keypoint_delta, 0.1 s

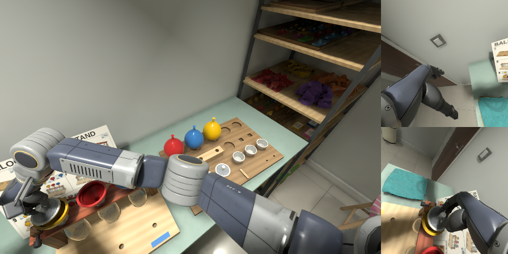R -408 479 172, 0 100 0, -98 0 -21, 7, tips 15 36 124, 24 59 126, 5 56 124, -10 43 56, -22 42 51. L -691 303 -44, 1 100 0, 87 0 -49, 96, tips 15 12 123, 21 -106 124, 4 -106 125, -13 -107 122, -28 -104 102. Base. Camera 1547, 0 70 71, 100 0 0

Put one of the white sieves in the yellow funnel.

R501504502492500496505499499t502513496i498490497m500497499r500500500l500500500 B500500500
